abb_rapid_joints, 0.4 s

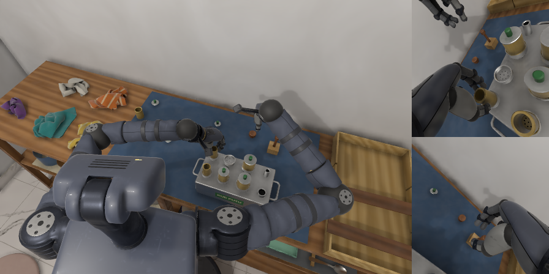R joints 62 73 -42 116 64 -87 45, 511 -370 269, 0 0 -100, 99 -17 0, 25, tips 14 27 124, 24 67 125, 7 66 125, -10 41 66, -22 39 59. L joints 83 0 -84 94 60 -68 42, 446 -198 187, 0 0 -100, -57 82 0, 29, tips 15 -24 124, 25 -67 125, 5 -68 125, -10 -42 56, -22 -42 51. Torso joints 706. Base. Camera -105 -173 1029, 59 1 -81, 0 -100 -1
T_ROB_R: MoveAbsJ [61.5,73.0,-41.9,116.4,64.1,-86.7,45.4], vmax, fine, tool0;
T_ROB_R: g_MoveTo 24.5;
T_ROB_R: Set_thumb [14.4,27.1,124.5];
T_ROB_R: Set_index [23.8,66.8,125.5];
T_ROB_R: Set_middle [6.7,66.5,125.1];
T_ROB_R: Set_ring [-9.8,40.7,66.4];
T_ROB_R: Set_little [-21.6,39.4,59.0];
T_ROB_L: MoveAbsJ [82.9,0.1,-83.6,94.4,59.6,-67.9,41.6], vmax, fine, tool0;
T_ROB_L: g_MoveTo 29.0;
T_ROB_L: Set_thumb [14.8,-23.6,124.3];
T_ROB_L: Set_index [24.5,-67.2,125.3];
T_ROB_L: Set_middle [5.4,-68.0,124.9];
T_ROB_L: Set_ring [-10.2,-41.6,56.2];
T_ROB_L: Set_little [-21.9,-41.6,51.0];
Set_torso [705.8];
Set_base [0.0,0.0,0.0];

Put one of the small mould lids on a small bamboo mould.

T_ROB_R: MoveAbsJ [61.6,72.9,-41.9,116.4,64.1,-86.8,45.4], vmax, fine, tool0;
T_ROB_R: g_MoveTo 24.6;
T_ROB_R: Set_thumb [14.5,27.0,124.5];
T_ROB_R: Set_index [23.7,67.1,125.4];
T_ROB_R: Set_little [-21.7,39.3,58.5];
T_ROB_L: MoveAbsJ [87.5,0.2,-80.6,94.2,64.8,-70.4,40.6], vmax, fine, tool0;
T_ROB_L: g_MoveTo 28.5;
T_ROB_L: Set_thumb [14.8,-24.6,124.3];
T_ROB_L: Set_index [23.5,-68.1,125.3];
T_ROB_L: Set_middle [5.5,-68.2,124.9];
T_ROB_L: Set_ring [-10.2,-40.6,62.2];
T_ROB_L: Set_little [-20.9,-39.5,56.0];
